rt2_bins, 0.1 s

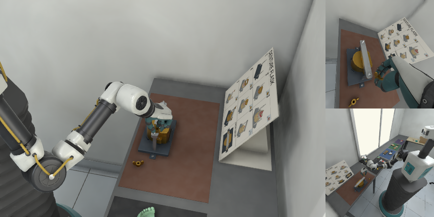R 461 -343 146, 0 1 -100, 100 -9 0, 9, tips 16 35 124, 24 59 125, 6 60 125, -10 42 56, -22 42 51. Base. Camera -143 -955 999, 54 52 -66, 72 -69 4

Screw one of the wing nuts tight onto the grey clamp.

0 130 132 128 128 128 111 255 128 128 128 128 128 128 128 128 128 128 128 128 128 128 128 128 128 128
